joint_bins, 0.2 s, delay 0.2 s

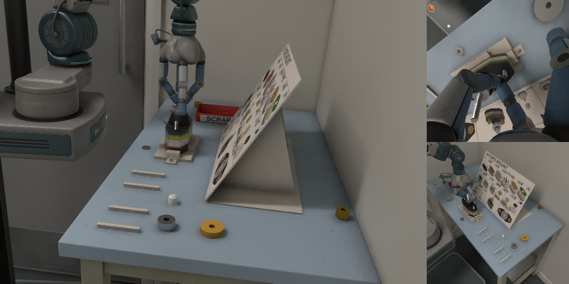R joints -86 103 4 121 0 56 -21, 368 78 121, 0 0 -100, 100 8 0, 1, tips 0 -9 157, 98 0 156, 0 11 158, -97 0 156. Torso joints 594. Base. Camera 395 -987 430, 6 93 -37, 100 -3 7

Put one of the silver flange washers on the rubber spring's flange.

128 125 133 129 128 122 131 0 128 128 128 128 128 128 128 128 128 128 128 128 128 128 128 128
